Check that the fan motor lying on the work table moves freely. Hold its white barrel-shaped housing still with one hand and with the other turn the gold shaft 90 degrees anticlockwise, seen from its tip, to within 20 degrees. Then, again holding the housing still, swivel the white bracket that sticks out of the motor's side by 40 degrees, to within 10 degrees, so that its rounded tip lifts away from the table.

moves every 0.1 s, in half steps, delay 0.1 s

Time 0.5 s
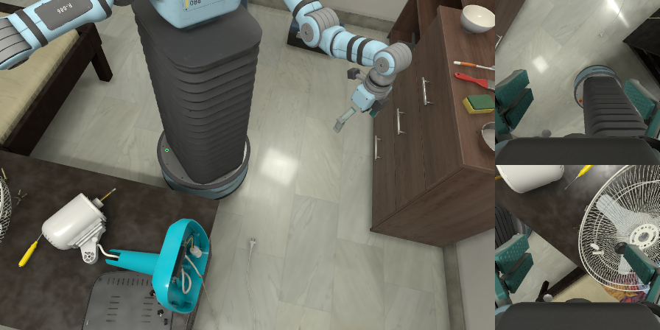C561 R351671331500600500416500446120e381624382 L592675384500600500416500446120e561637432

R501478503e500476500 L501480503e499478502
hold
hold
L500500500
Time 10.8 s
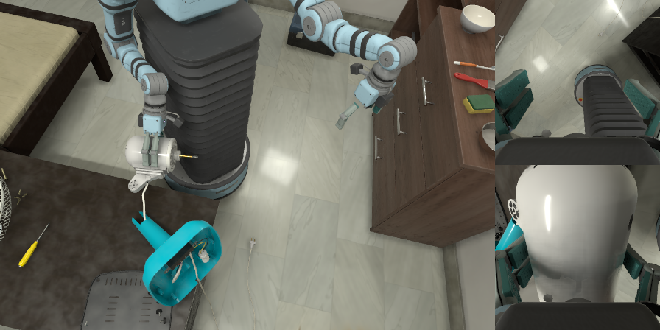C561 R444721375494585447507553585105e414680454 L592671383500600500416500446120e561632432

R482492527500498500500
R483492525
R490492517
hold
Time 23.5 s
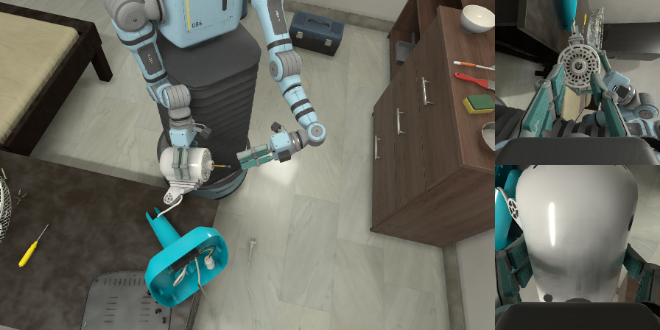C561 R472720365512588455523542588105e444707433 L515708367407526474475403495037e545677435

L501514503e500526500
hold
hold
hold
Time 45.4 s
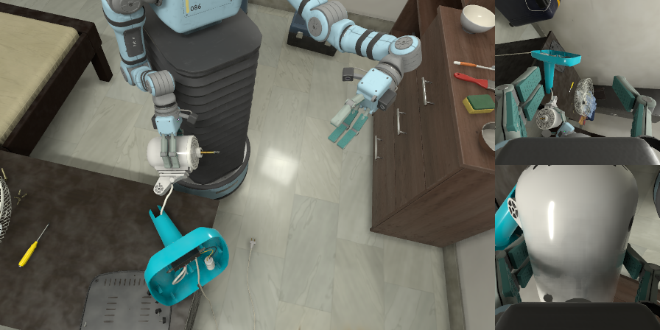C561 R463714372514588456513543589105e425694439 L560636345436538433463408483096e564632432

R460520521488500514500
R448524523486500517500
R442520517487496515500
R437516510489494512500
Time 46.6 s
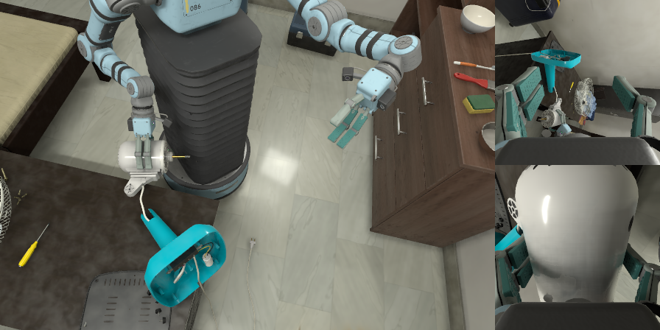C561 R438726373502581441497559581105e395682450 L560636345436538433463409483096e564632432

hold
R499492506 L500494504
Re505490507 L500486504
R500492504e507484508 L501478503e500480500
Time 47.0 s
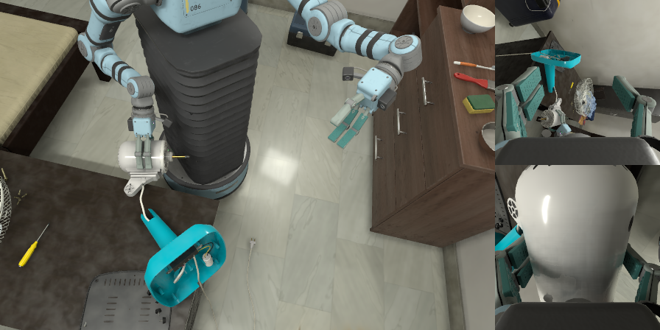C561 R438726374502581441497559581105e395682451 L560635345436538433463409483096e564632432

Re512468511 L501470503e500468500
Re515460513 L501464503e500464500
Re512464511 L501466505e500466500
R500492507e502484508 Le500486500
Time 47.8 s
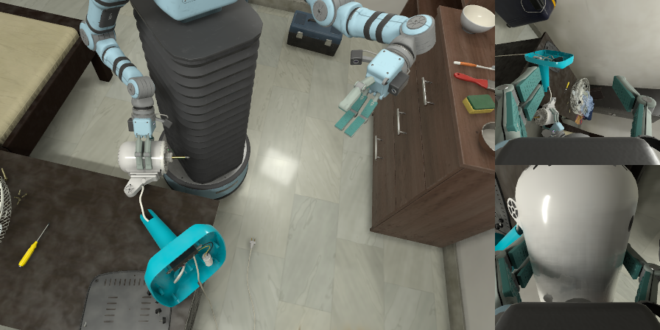C561 R438726373502581441496559581105e399673454 L560623345436538433463408483096e564620432

Re510464506 L500470504e499468502
R501488505e505472503 L502476504e500476500
Re502484501 L502486504
hold
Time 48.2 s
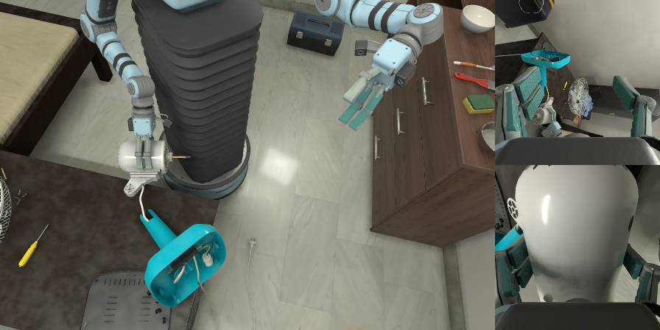C561 R438726373502581441496559581105e401666454 L560617345436538433463409483096e564613432

hold
hold
R489490503497500498500
R477490503
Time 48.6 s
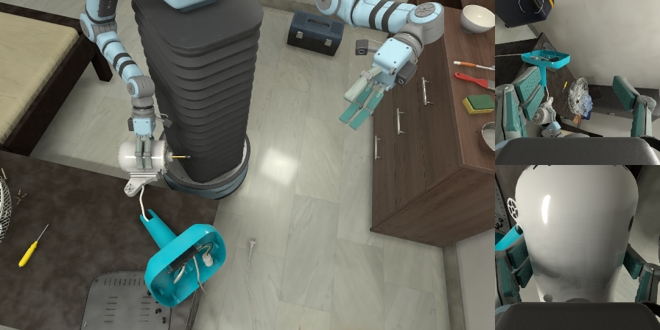C561 R438726373502581441497559581105e402665454 L560617345436538433463408483096e564612432

R467488502498500499500
R460488498498498499500
R455490497497498501500
R455490497497498501500
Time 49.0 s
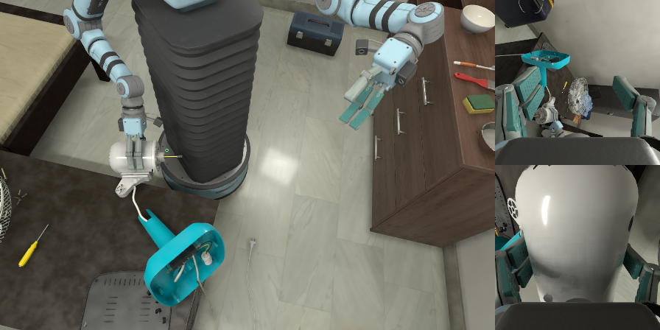C561 R430725372504580440495560580105e393661451 L560617345436538433463408483096e564612432

R461488496497498501500
R465490496
R474490497499500502500
R480490498498498499500
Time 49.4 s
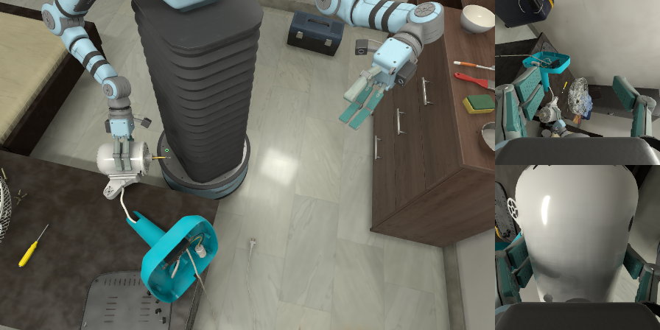C561 R422725371505580440494560580105e383654446 L560617345436538433463409483096e564612432

R490490501
hold
hold
hold
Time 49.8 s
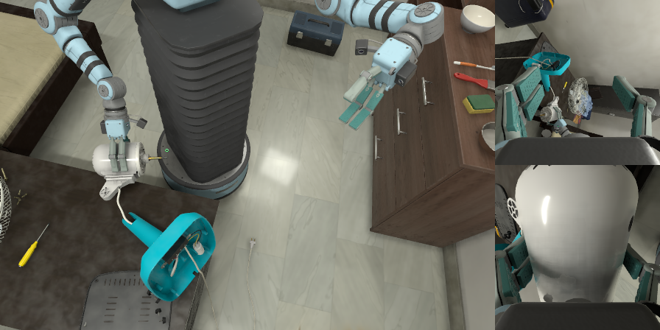C561 R420725370506580440493561579105e380652444 L560617345436538433463409483096e564612432

hold
hold
hold
hold
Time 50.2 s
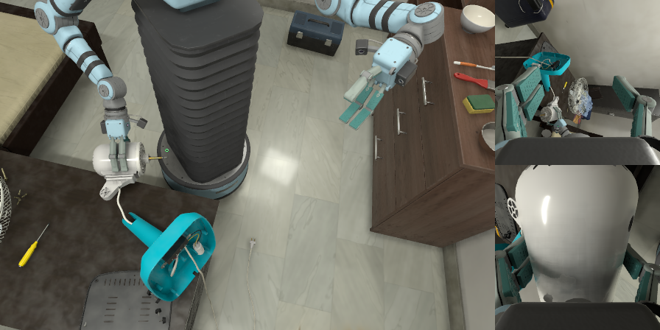C561 R420725370505580440493561579105e380652444 L560617345436538433463409483096e564612432

hold
hold
hold
hold
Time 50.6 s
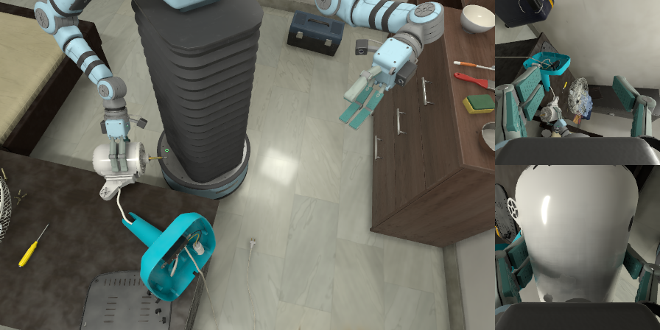C561 R420725370505580440493561579105e380652444 L560617345436538433463409483096e564612432

R490490497500500500500
R480492486500498500500
R470492476498496499500
R464494470498494499500
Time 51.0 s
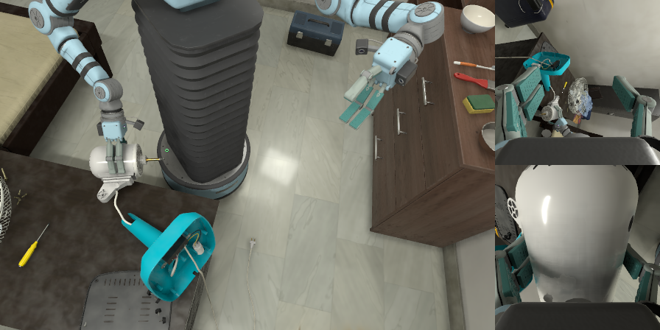C561 R417725367506580440491560579105e378650441 L560617345436538433463408483096e564612432

R463496467500494500500
R465498464499494502500 L501498503
R472498465499496502500
R476500470498496499500
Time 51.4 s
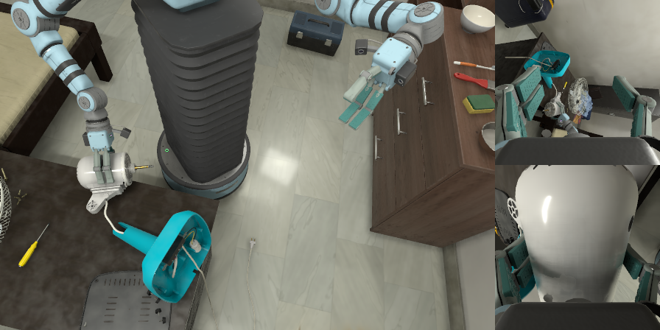C561 R409727359509580441487560579105e373645432 L560617345436538433463409483096e564612432

R482500476498498499500
R487500483
R492502493
R499506502
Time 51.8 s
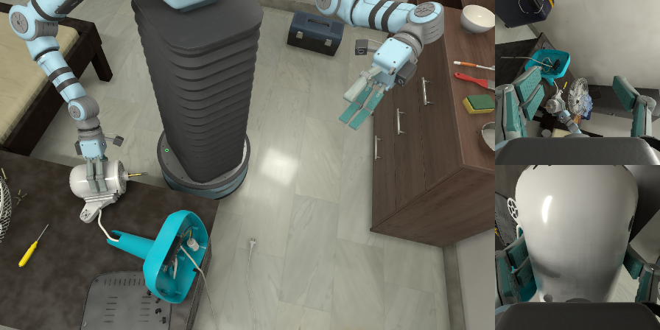C561 R406729354511580441485560578105e374645427 L560617345436538433463409483096e564612432

R501502505
hold
R501494503500500500500
hold
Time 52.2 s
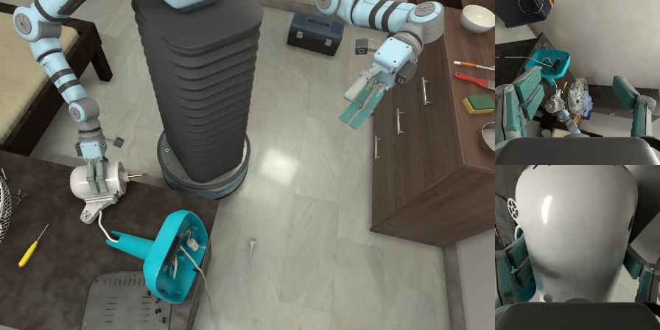C561 R406730354511580440485560578105e375646428 L560617345436538433463408483096e564612432

hold
R501496503
R500504500500500500515
hold
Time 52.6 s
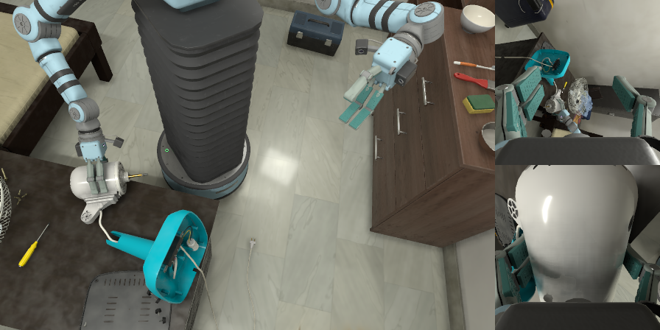C561 R406730354511580441485560579105e375646428 L560617345436538433463408483096e564612432

hold
R499502502
hold
hold
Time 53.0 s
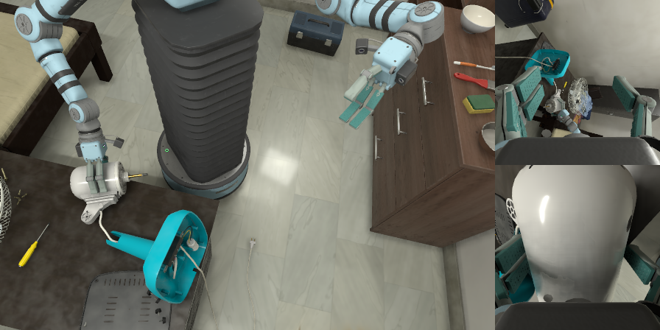C561 R406731354511580441485560579120e375647428 L560617345436538433463408483096e564612432

hold
R503484511
R505466524499498502500
R511454534497488510500
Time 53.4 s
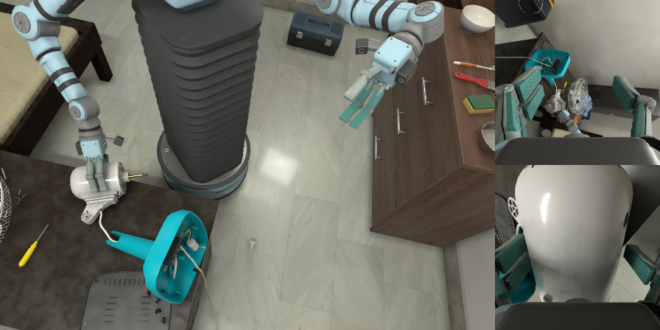C561 R406729355511580441485560579120e374646428 L560616346436538433463408484096e564612432

R514450540496476519500
R517450542497470521500
R516456537495466525500
R510472522493446540500
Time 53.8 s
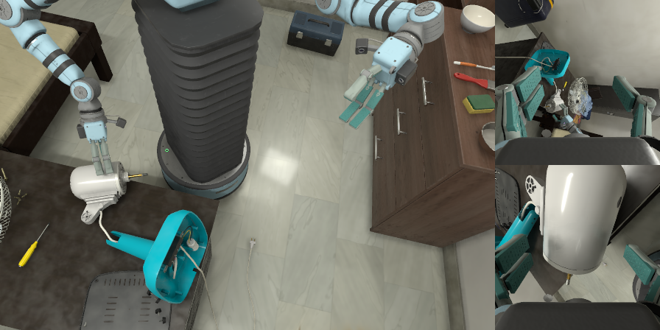C561 R409718364510580441464559572120e367634426 L560616346436538433463408484096e564612432

R503492506491426555500
R500500500489416563500
R500500500489414563500
R500498500490412566500
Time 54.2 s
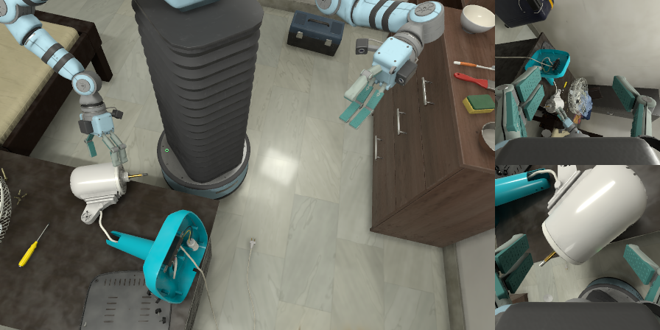C561 R410716366510580440413536533120e366631425 L560616346436538433463408483096e564612432

R500500500490414566500
R500500500489416563500
R500500500489416563500
R500500500490414566500
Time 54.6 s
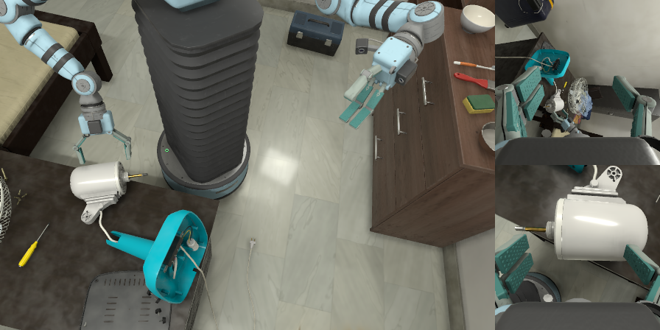C561 R410716366510580440405490470120e366631425 L560616346436538433463408484096e564612432

R502500501490412566500
R502498501489412563500
R500498500488412565500
R500500500488414565500
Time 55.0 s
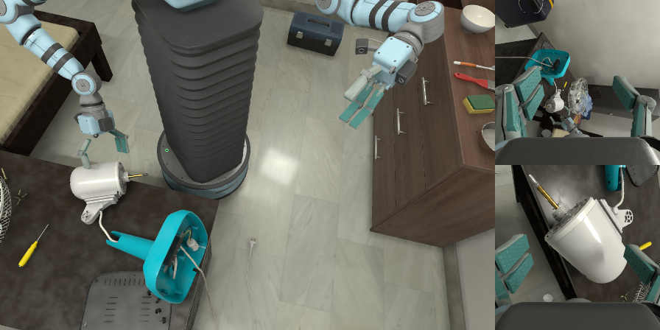C561 R410716366511580440458449425120e366630425 L560616346436538433463408483096e564612432

R500500500491420559500
R500500500495452536500
R500500500497484512500
R502500501499498502500
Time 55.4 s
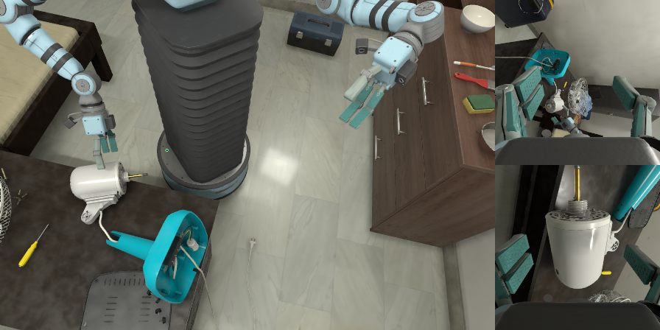C561 R410716366510580441515440422120e366630425 L560616346436538433463408483096e564612432

hold
hold
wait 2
R498500499
R499500497
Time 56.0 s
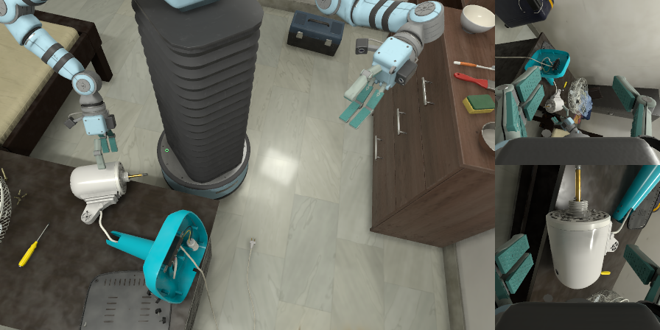C561 R410716366510580441515440422120e366631425 L560616346436538433463408484096e564612432

hold
hold
hold
R489514487501496494496
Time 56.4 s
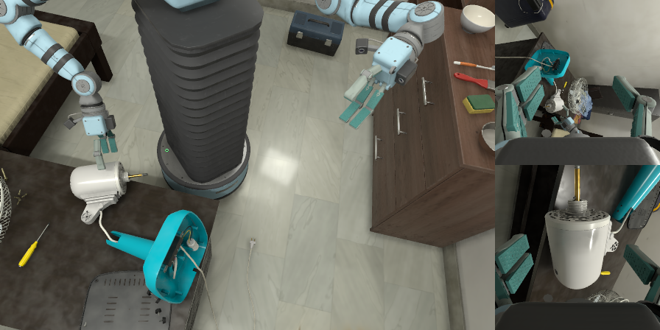C561 R410716365510580441515440422120e366631425 L560616346436538433463408483096e564612432

R477528473502492489500
R477536468503492490500
R486540469502492492500
R496538470501494494500
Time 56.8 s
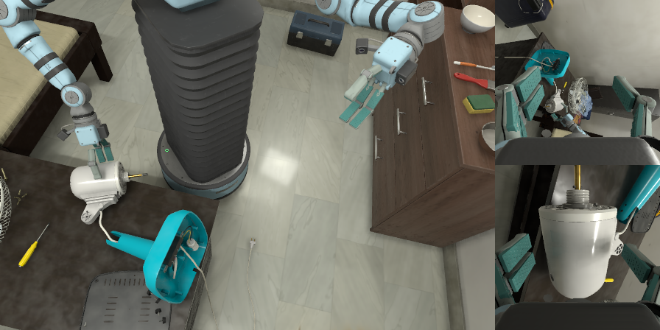C561 R406722360518580443515440421116e367632423 L560616346436538433463408483096e564612432

R502534473501496494500
R503526479
R503520483501498498500
R502512489
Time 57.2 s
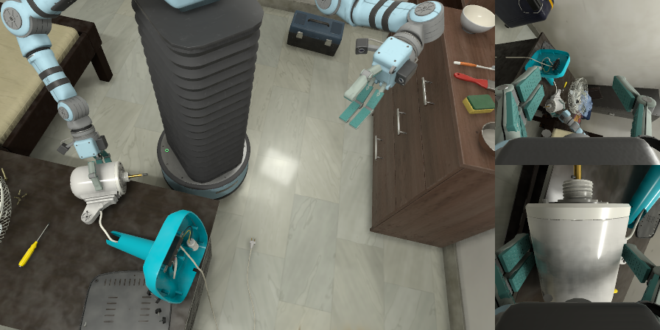C561 R406729355523579444515440422116e371641425 L560616346436538433463408483096e564612432

hold
R500500500500500500500
R499498502500500500460
R499500502500500500460
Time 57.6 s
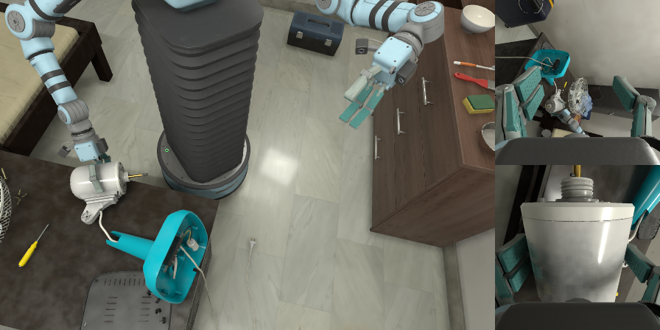C561 R406730354524579444516440422116e373643425 L560616346436538433463408483096e564612432

R500500500500500500460
R501500498500500500460
R501498498500500500490
R501500498500500500490
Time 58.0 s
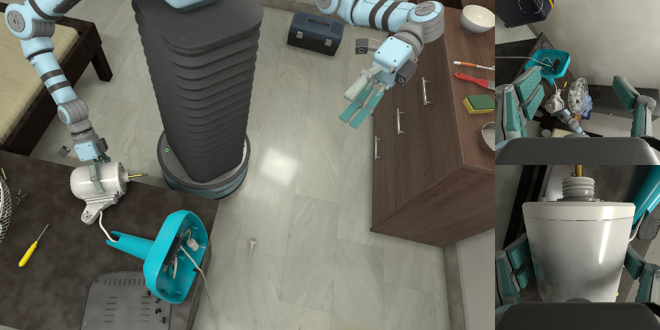C561 R406730354524579444516440422106e373643425 L560616346436538433463408484096e564612432

R500500500500502500490
hold
hold
hold
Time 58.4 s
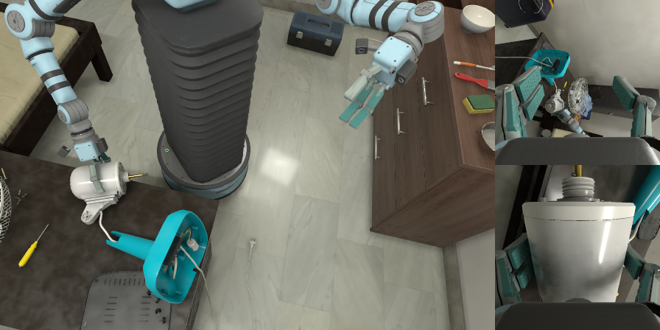C561 R406730354524579444516440422105e373643425 L560616346436538433463408483096e564612432

hold
R502486501503500499500
R507474504506502501500
R522462510509502501500
R533458519510502499500
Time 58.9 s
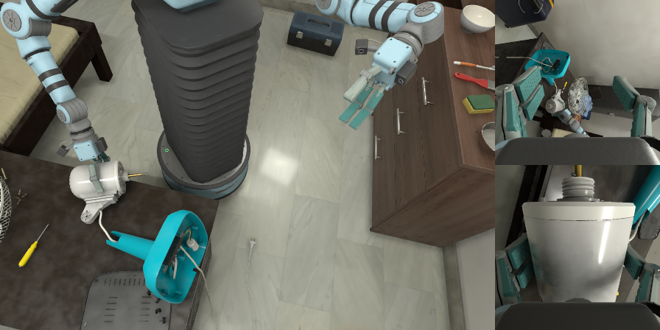C561 R406728354522581446516442420105e371640423 L560617345436538433463409483096e564612432

R542462527510504499500
R545460533507506500500
R548466537506508497500
R546478536506508497500
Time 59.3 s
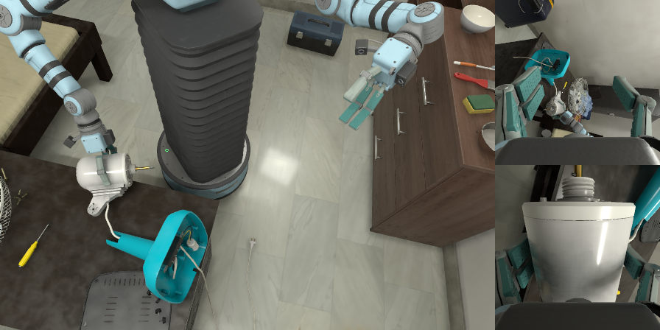C561 R414722359518586452514449415105e369635420 L560617345436538433463409483096e564612432

R544484532506508497500
R540484530505508496500
R532486525502508497500
R525488521501506498500
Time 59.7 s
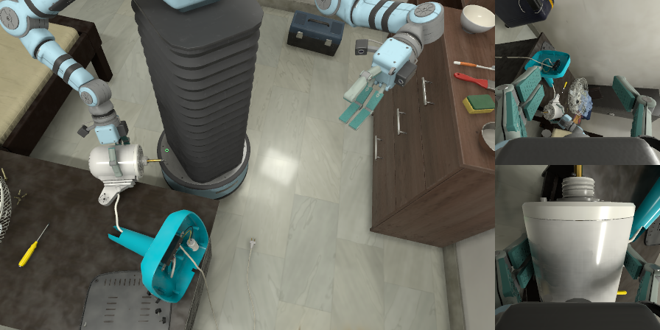C561 R422719366515588456508454412105e371641425 L560617345436538433463409483096e564612432

R516490512
hold
hold
R502490504499500497500
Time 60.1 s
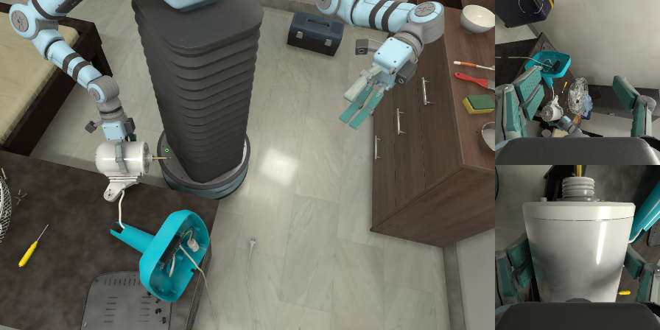C561 R425719368514589456506455411105e373645428 L560617345436538433463409483096e564612432

hold
R512490511501502498500
R524490518501506498500
R537490524499508497500
